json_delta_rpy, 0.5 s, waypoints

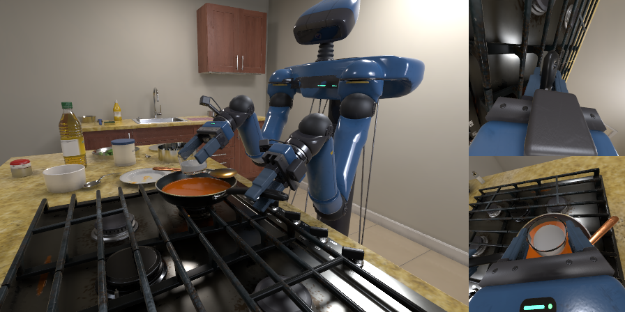R 687 188 154, 81 24 -53, 23 -97 -9, 73. L 627 414 104, 80 13 -58, 58 5 81, 27. Camera 897 822 320, -46 -86 -25, -88 47 0

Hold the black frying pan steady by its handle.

{"right": {"position": {"x": -20.7, "y": 20.9, "z": -4.5}, "rotation": {"roll": 5.6, "pitch": 14.4, "yaw": 1.7}, "grip": 0.73}, "left": {"position": {"x": 0.1, "y": 0.0, "z": -0.5}, "rotation": {"roll": -0.1, "pitch": 0.1, "yaw": 0.0}, "grip": 0.23}}
